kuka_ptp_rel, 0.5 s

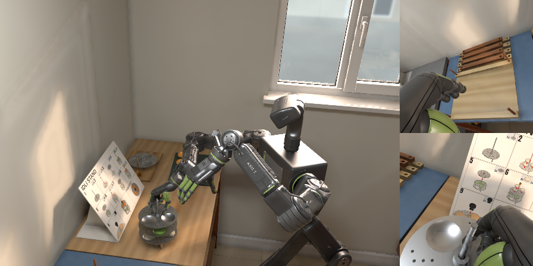R joints 79 36 -80 106 40 -81 107, 570 -96 138, 21 34 -92, 87 -48 2, 19, tips 15 23 124, 16 71 126, 7 43 73, -10 41 62, -22 40 56. L joints 115 41 -69 91 81 -103 47, 502 203 422, 0 0 -100, -100 0 0, 96, tips 15 12 123, 21 -106 124, 4 -106 125, -13 -107 122, -28 -104 102. Torso joints 396. Base. Camera 869 1217 1194, -30 -84 -45, -94 33 3

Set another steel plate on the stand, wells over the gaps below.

R: PTP_REL {A1 -0.11, A2 -0.17, A3 -0.06, A4 -0.15, A5 -0.16, A6 0.06, A7 0.06}
R: GRIP(12.3)
R: SET_thumb({thumb_x -0.2, thumb_y 3.9, thumb_z 0.0})
R: SET_index({index_x 0.0, index_y -5.9, index_z 0.0})
R: SET_ring({ring_x 0.0, ring_y -0.7, ring_z 2.4})
R: SET_little({little_x 0.7, little_y -0.5, little_z 2.8})
